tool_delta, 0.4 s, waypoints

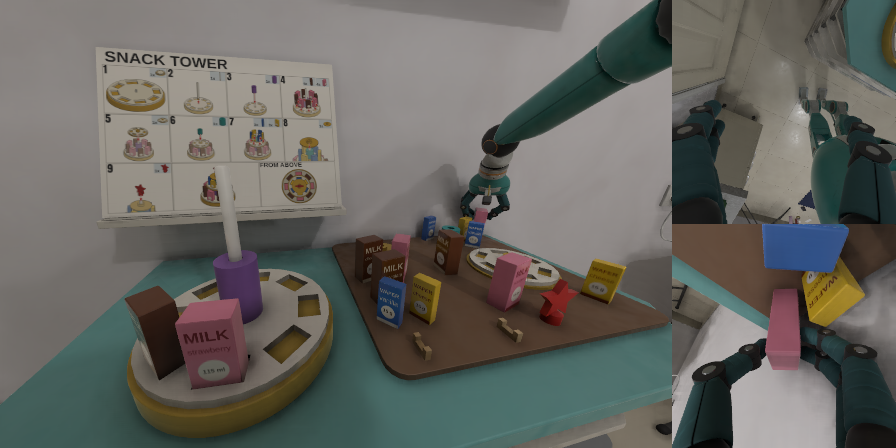R 432 180 644, 25 86 44, -88 1 48, 27, tips 0 -21 144, 12 23 146, -12 22 146. L -384 -59 -111, 0 100 0, 82 0 57, 126, tips 0 75 145, 12 -74 147, -12 -74 147. Base. Head -35 18. Camera 264, 0 31 95, 100 0 0

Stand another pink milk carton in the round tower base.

R496500493500500500484t500513496i500488498m500488497 L500500500 B500500500 E501500
